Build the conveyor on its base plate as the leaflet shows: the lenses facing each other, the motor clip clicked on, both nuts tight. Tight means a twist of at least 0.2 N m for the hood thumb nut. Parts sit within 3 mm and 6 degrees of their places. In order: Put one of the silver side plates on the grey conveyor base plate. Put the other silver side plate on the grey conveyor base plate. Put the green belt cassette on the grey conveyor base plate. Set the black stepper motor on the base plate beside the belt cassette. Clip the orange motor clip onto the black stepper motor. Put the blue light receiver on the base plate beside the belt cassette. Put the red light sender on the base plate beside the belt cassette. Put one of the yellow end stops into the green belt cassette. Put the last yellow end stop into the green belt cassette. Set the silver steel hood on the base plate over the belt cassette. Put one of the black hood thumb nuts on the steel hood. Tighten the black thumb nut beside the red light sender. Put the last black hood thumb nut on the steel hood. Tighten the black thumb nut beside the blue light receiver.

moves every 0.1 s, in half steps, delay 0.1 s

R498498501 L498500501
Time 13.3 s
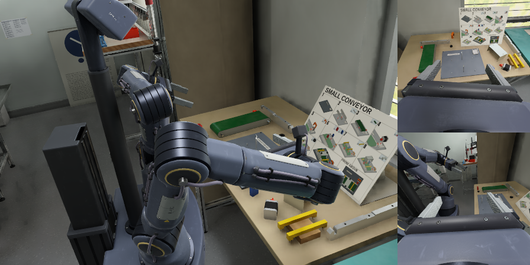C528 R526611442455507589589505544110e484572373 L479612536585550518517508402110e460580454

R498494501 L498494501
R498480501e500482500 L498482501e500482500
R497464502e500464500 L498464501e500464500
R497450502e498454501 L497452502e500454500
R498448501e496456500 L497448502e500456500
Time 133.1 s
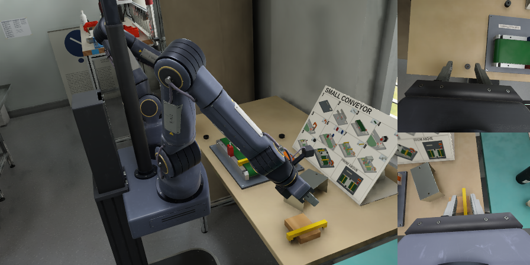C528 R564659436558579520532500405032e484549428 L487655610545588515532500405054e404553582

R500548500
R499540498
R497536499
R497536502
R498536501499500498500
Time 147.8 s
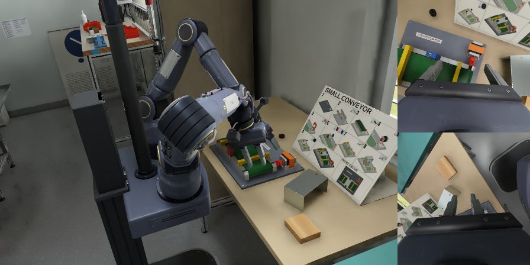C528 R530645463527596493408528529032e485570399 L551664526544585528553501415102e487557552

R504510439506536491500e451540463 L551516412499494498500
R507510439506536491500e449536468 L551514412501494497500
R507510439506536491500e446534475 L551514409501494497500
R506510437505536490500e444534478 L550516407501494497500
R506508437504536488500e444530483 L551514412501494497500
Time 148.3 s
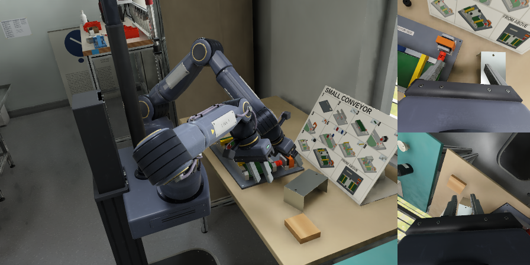C528 R533649445532594489428532561032e469584388 L567669499542585532559501419102e500575531

R506510437504536488500e449524490 L548512415501494497500
R505510440503536489500e454518494 L540512428
R503508441503534489500 L529508449499498498500
R502506451502528492500 L517502471499498498500
R501504464500520493500
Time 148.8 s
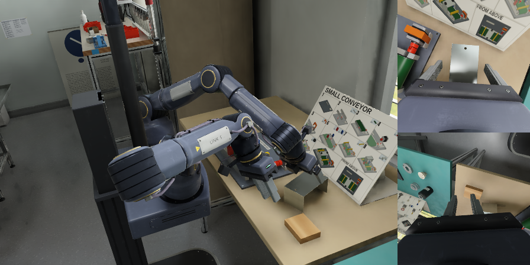C528 R534651430536592482452535580032e459588387 L576672483541585534562501422102e504590518

R502502480500514496500
R499500491
hold
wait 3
R497498502
R496498505
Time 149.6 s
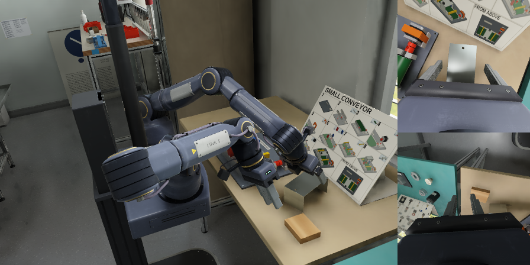C528 R535652426537591479459536584032e455588387 L576672482542584534562500422102e504592517

R496498505
hold
hold
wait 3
L496520505
L495540508
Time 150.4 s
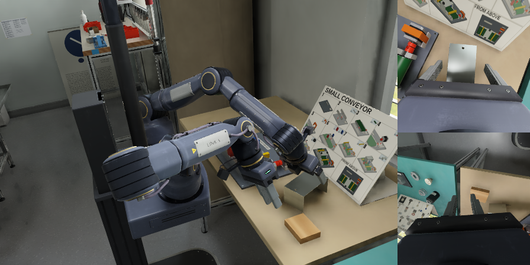C528 R535652426537591479459536584032e456588387 L576672482542584533562500422102e504592517

L495548508
L498538504499500498500
L497524502
hold
hold
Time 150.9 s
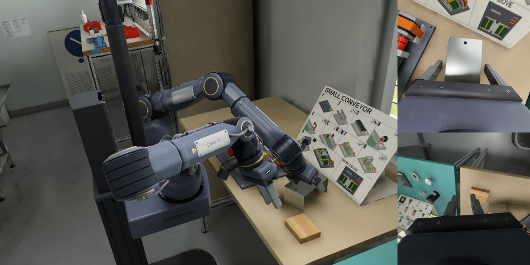C528 R535652426536591479459536584032e456588387 L576682483542584533562500422102e506596516

L498498501500500500460
L498498501500500500460
L497498502500500500460
hold
L498498501500500500460
L498498501500500500490
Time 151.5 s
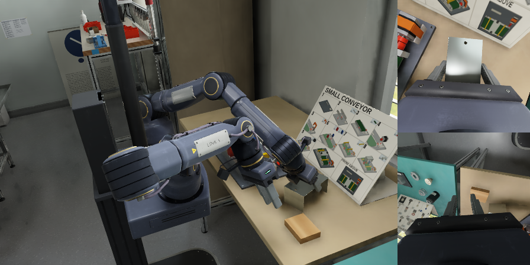C528 R535652426537591479459536584032e456588387 L576682483542584533562500422080e506596516

L498498501500500500490
L498498501500500500490
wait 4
L494474506
L490450514500502500500
L476434534499504498500
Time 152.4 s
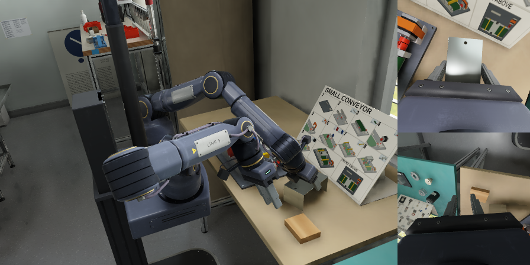C528 R535652426536591479459536584032e456588387 L576679484542584533562500422080e506595517

L459434554499508498500
L449432570502512499500
L443432576503512501500e457406567
L443436578501512502500e450414571
L441436579500512500500
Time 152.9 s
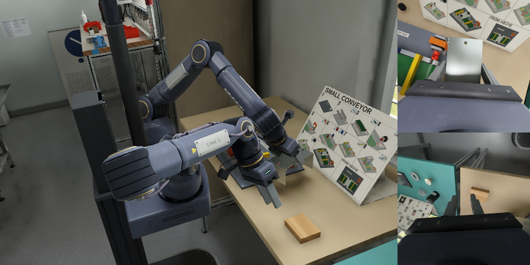C528 R535652426536591479459536584032e455588387 L564662499546584529554500416080e498572532

L441446582500512500500
L438452586500512500500
L435464588501512502500
L434474591501512502500
L434486594500512500500
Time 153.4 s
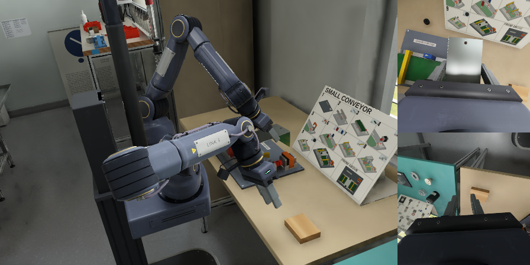C528 R535652426536591479459536584032e455588387 L548650522549584524544500410080e482554553

L434494594500512500500
L435498588500512500500
L441498582500510500500
L454506562501508502500
L472514539
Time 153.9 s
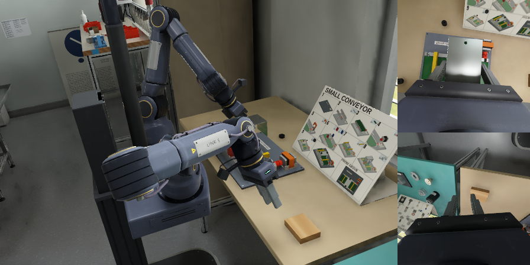C528 R535652426537591479459536584032e455588387 L532649545551584518534499406080e462546572

L487510517502502499500
L494502506
L497498499500500500500
hold
hold
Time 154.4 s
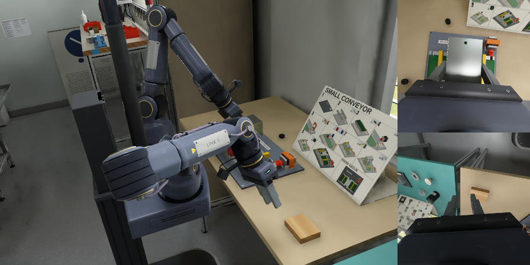C528 R535652426537591479459536584032e455588387 L530652548551584518532500405080e459546574

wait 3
L497496507
L498498508
L498502508
L498506504
L497516502
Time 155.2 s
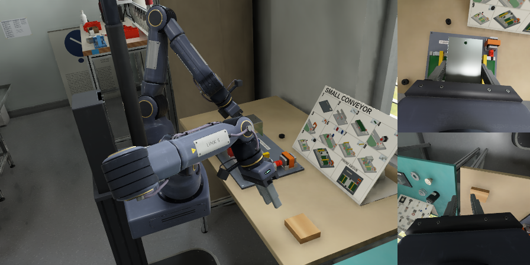C528 R535652426537591479459536584032e455588387 L530652549551584518533500405080e459546575

L498524501
L498528501
L498526501
L496528500
L496532500
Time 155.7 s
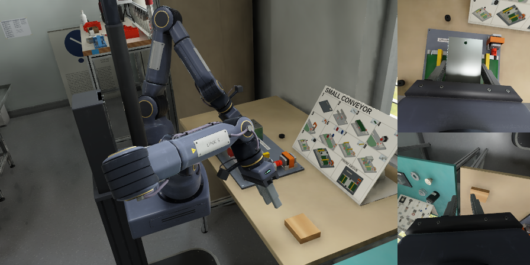C528 R535652426537591479459536584032e455588387 L530658549551584518533500405080e465547572

L498538501500500500500
L498538501
L497532502
L496526500
L496522500
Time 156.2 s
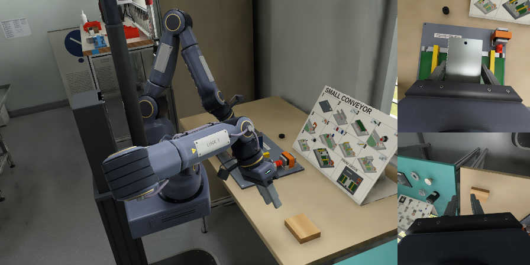C528 R535652426537591479459536584032e455588387 L530668549551584517532500405080e475551569

L498518501
L498514501
L497514502
L497512502
L497510502
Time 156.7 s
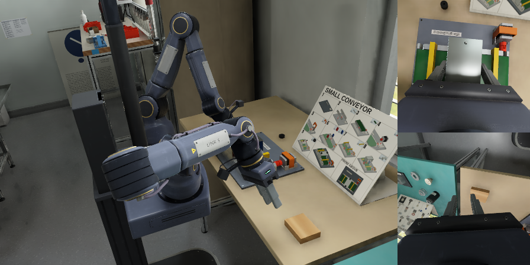C528 R535652426537591479459536584032e455588387 L530674549551584517532500405080e481554567

hold
L497500502
hold
hold
L497500502500500500522
hold
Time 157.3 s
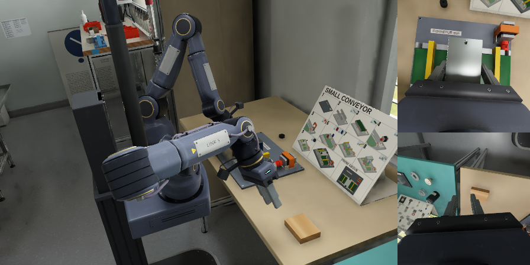C528 R535652426537591479459536584032e455588387 L530675549551584517532500405080e483555567

hold
hold
hold
hold
hold
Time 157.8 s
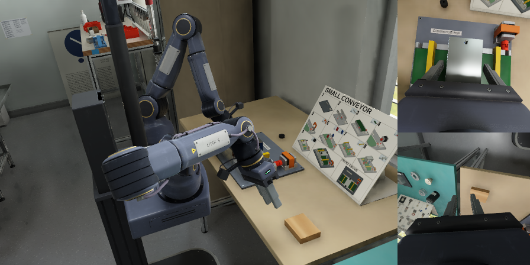C528 R535652426537591479459536584032e455588387 L530675549551584517532500405102e483555567

hold
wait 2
L492478503
L484456505499498503460
L469448526497490507460
L457452548496482512460
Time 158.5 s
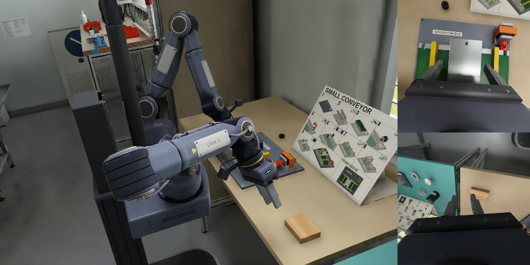C528 R535652426536591479459536584032e455588387 L529671549550585518533500405102e477552568

L447456571493476516460
L442460581490472518467
L440470585488470519500
L441484582488470519500
L444500580488470519500
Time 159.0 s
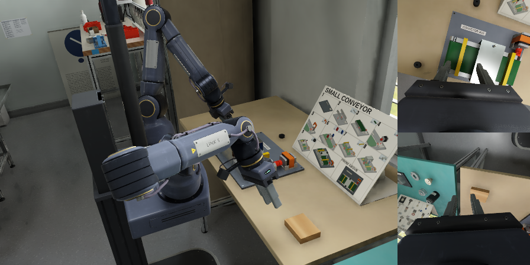C528 R535652426537591479459536584032e455588387 L515660567534592520552499415062e452546581

L446516579487468520500
L447538573486468518500
L449554570486470516500
L450564567485470514500
L452568563484470512500
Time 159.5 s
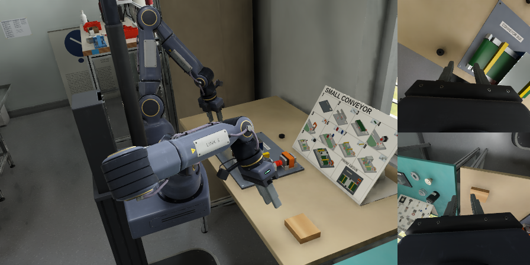C528 R535652426537591479459536584032e455588387 L501667587513598514574500433047e446547587

L454570562484472512500
L458566557484474512500
L467550545486478508500
L477534531492486505500
L488516515497494502500
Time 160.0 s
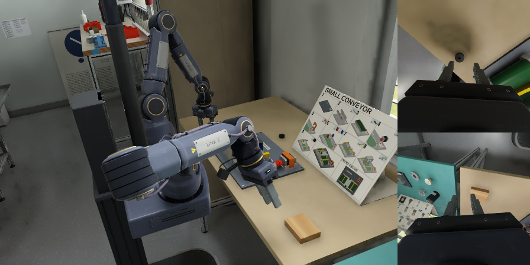C528 R535652426537591479459536584032e455588387 L490684602500600501588500453047e457554598

L495504503500498500500
hold
hold
hold
hold
hold
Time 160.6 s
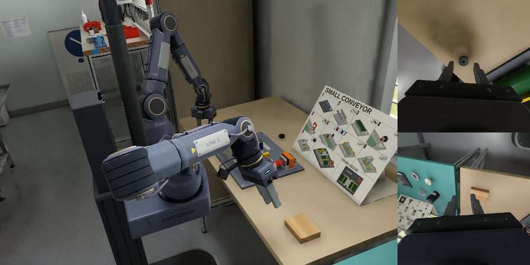C528 R535652426537591479459536584032e455588387 L489686604500600500590500456047e458556599

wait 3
L497518499
L497536499
L497542499
L500534500
L498522501
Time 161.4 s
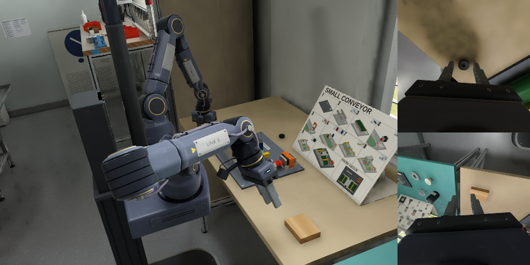C528 R535652426537591479459536584032e455588387 L488693604499600500590500456047e464559602

hold
hold
L499498498499500498460
L499498498500500500460
L498498501500500500460
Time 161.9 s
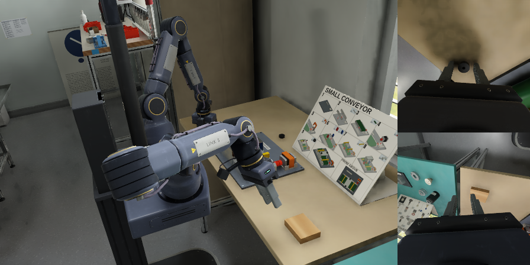C528 R535652426537591479459536584032e455588387 L489695603500600499590500456047e467561603

hold
L498500501500500500461
hold
hold
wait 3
L499478498
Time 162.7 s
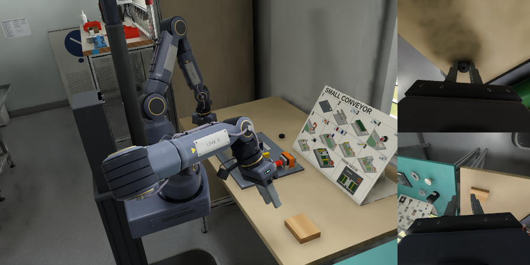C528 R535652426537591479459536584032e455588387 L488695604500600500590500456026e467561602

L499456498
L500434496501504497500
L504426488499510498500
L517434459500518500500
L529450430500526500500
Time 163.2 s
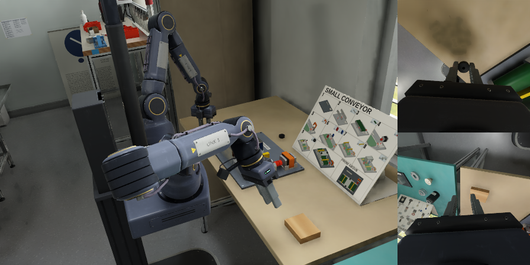C528 R535652426537591479459536584032e455588387 L489682602501600500588499453026e454554598

L536464414500532500500
L537470408498534501500
L537470408498534501500
L538470410500532500500e522494475
L538470410500532500500e525494475
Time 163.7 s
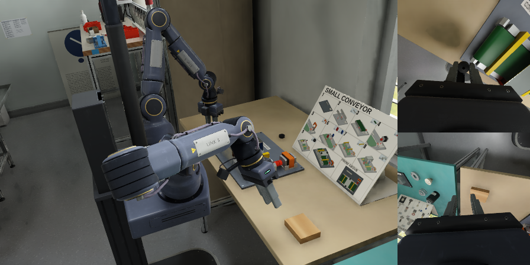C528 R535652426537591479459536584032e455588387 L498672581500600500571500430026e453550591

L537470408497534499500e528498477
L537468408497534499500e532500480
L535470412500532500500
L534470415500532500500
L533474420500530500500
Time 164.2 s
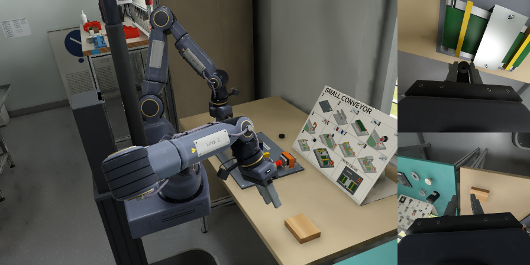C528 R535652426537591479459536584032e455588387 L508664557500600501547500412026e461550585

L523490443497520499500
L512504466497512499500
L505506485
hold
hold
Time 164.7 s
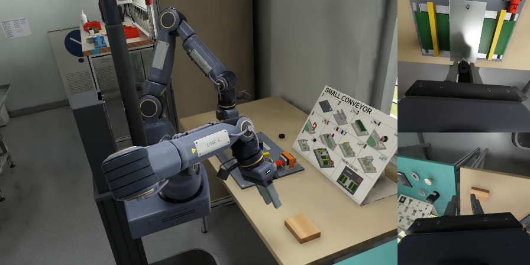C528 R535652426537591479459536584032e455588387 L514661543500600500532500405026e469551581

hold
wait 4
L498500504500502500500
L498500504503502501500
L498504504
L498512501500500500500
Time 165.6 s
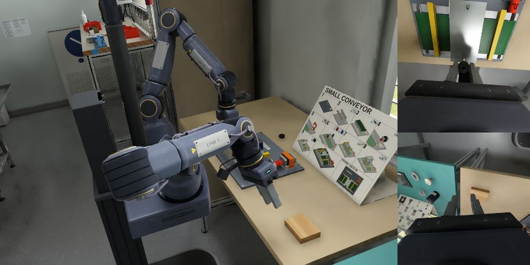C528 R535652426537591479459536584032e455588387 L514662543500600500531500405026e469551581

L498520501
L497524502
L498520501
L498518501
L498514501
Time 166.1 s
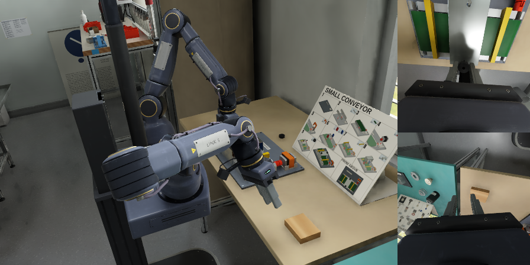C528 R535652426537591479459536584032e455588387 L514667544500600500531501405026e473552580

L498512501
L498510501
L498510501
L497508502
L498506504
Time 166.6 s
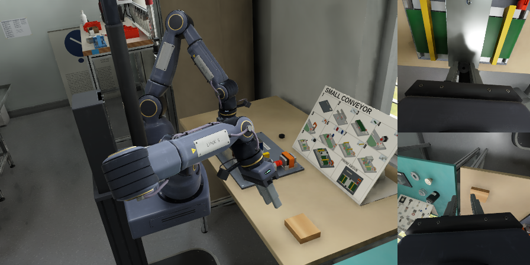C528 R535652426537591479459536584032e455588387 L514670543500600500531500405026e475554579

hold
hold
L498504504500544500500
L498504504500586500500
L498504504500606500500
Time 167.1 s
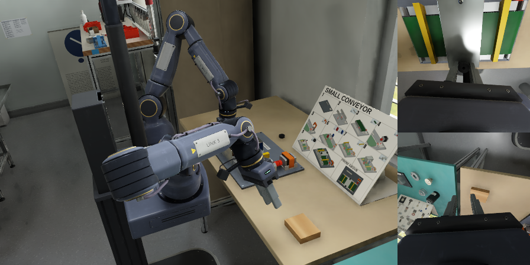C528 R535652426537591479459536584032e455588387 L514670543500600500502500400026e476555582

L498504504500608500500
L498504504500608500500
L498504504500606500500
L498504504500610500500
L498504504500608500500
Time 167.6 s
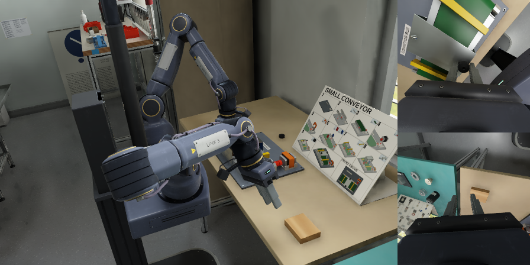C528 R535652426537591479459536584032e455588387 L514670543500600501424501435026e478558588

L498504504501608502500
L498504504501608502500e510520524
L498504504500608500500
L499504506501608502500
L499504506501608502500
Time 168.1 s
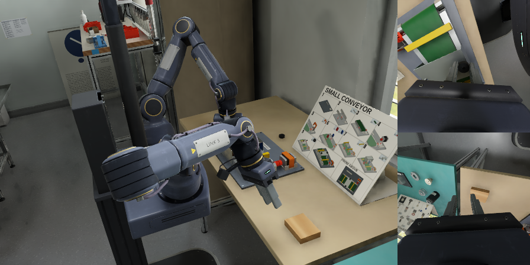C528 R535652426537591479459536584032e455588387 L514670543501600501404501526026e480563595

L500504504501608502500
L500504504501606502500
L500504504500606500500
L500504504501606502500
L500504504501608502500
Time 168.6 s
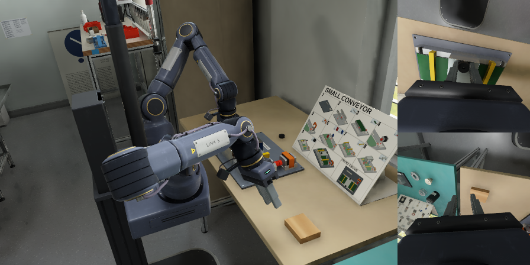C528 R535652426537591479459536584032e455588387 L514670543501600500468500595026e483570602

L499504503500608500500
L499504503500608500500
L499504503500610500500
L499504503500602500500
L499504503500564500500
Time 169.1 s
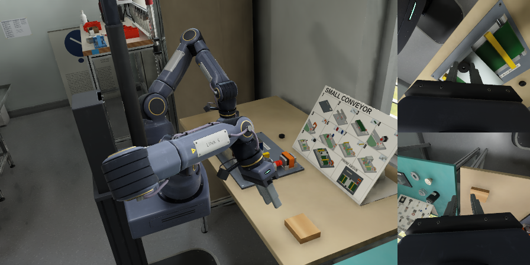C528 R535652426537591479459536584032e455588387 L514670543500600500567500574026e486579609

hold
hold
L499502503500502500500
hold
hold
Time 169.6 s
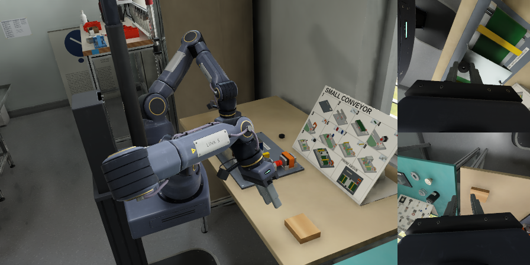C528 R535652426537591479459536584032e455588387 L514670543500600500575500566026e486580609

L499504503500500500510
hold
hold
hold
L498498501500492500500
L497498499500456500500
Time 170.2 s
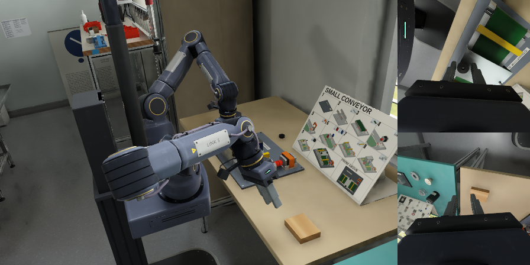C528 R535652426536591479459536584032e455588387 L514671544500600500575500566036e486581609

L497498499500418500500
L498498501500398500500
L498498501500392500500
L498498501500394500500
L498500501502394499500
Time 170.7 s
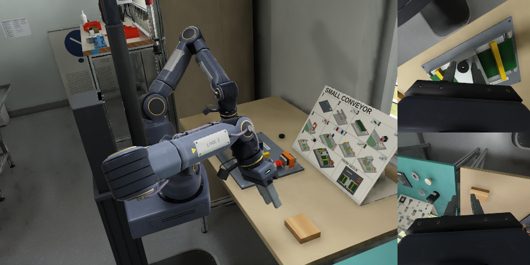C528 R535652426537591479459536584032e455588387 L514671544500600500505500600036e484573604

L498500501502392499500
L497498499499394498500
L498498501499392498500
L497500502500394500500
L498500501500394500500
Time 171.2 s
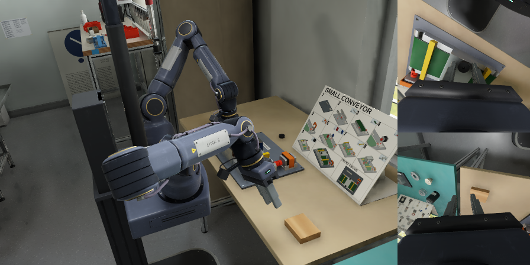C528 R535652426537591479459536584032e455588387 L514671544500600500426500567036e482567599

L498498501499394498500
L498498501500394500500
L497498499500394500500
L498498501502392499500
L498500501502392499500
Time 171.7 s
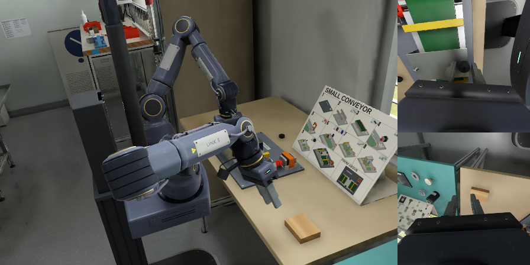C528 R535652426537591479459536584032e455588387 L514671544500600500403500476036e480562592

L498500501499392498500
L498498501499394498500
L498498501500394500500
L498500501500394500500
L498500501502396499500
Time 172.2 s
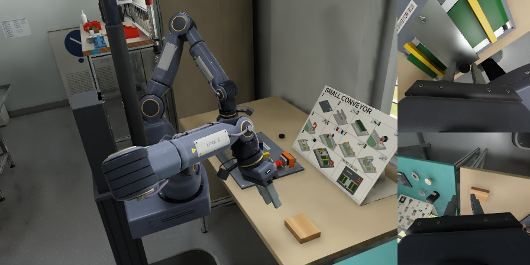C528 R535652426537591479459536584032e455588387 L514671544500600500467500405036e478557585

L496498500502394499500
L497498499499394498500
L498500501499400498500
L499500503500438500500e497490476
L498498501500476500500
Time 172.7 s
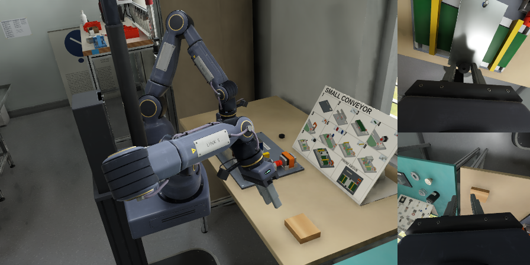C528 R535652426537591479459536584032e455588387 L514671543500600500558500419036e476553578

L498498501500496500500
L497500502500500500464
hold
hold
hold
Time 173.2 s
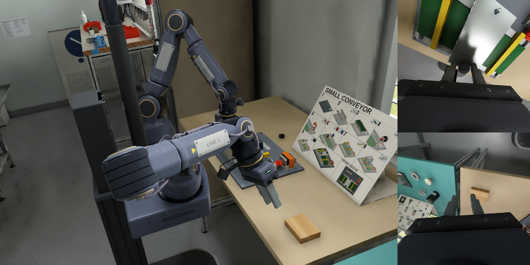C528 R535652426537591479459536584032e455588387 L514671544500600500567500425032e475552576

hold
hold
L497498502500508500500
L497498502500544500500
L497498502500584500500
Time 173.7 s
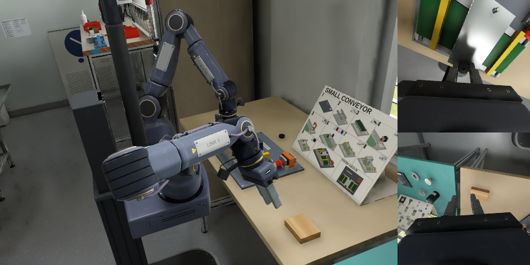C528 R535652426536591479459536584032e455588387 L514671543500600500562500422026e475552576

L497498502500602500500
L497498502500604500500
L497498502500608500500
L497498502500608500500
L496498505500610500500
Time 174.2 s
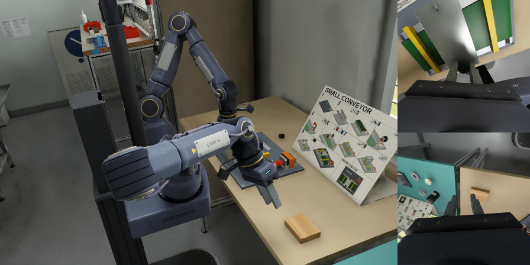C528 R535652426537591479459536584032e455588387 L514671543500600500475500403026e477556583

L496498505500608500500
L496498505501608502500
L496498505501608502500
L497498507500608500500
L499498506500610500500e506518525
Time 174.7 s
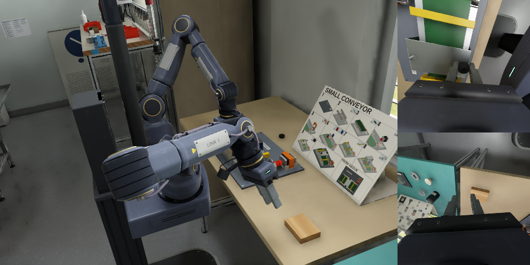C528 R535652426537591479459536584032e455588387 L514671543500600500403500477026e480562593

L499498506501608502500
L499498506501606502500
L499498506500608500500
L499498506500606500500
L500498504502606499500
